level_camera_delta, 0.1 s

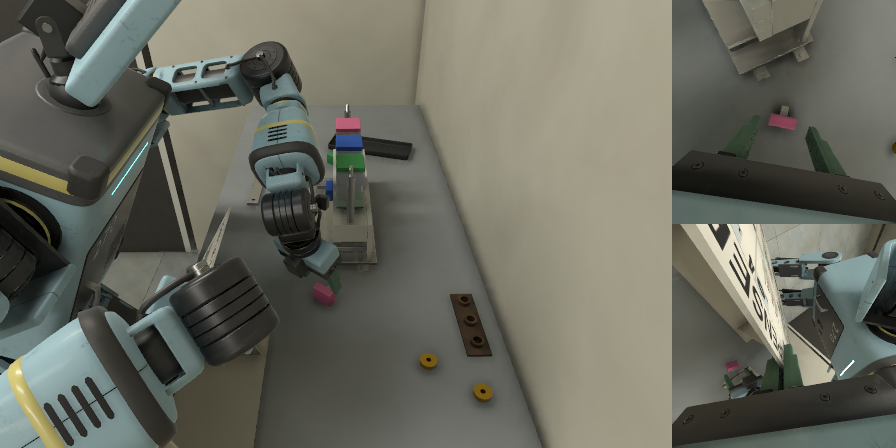R -180 443 390, -41 71 57, -87 -50 0, 3. L -32 620 650, 21 94 27, 78 0 -62, 64. Base. Camera 690, 0 60 80, 100 0 0

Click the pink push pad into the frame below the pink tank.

R500500500500500500497 L501508500500500500500
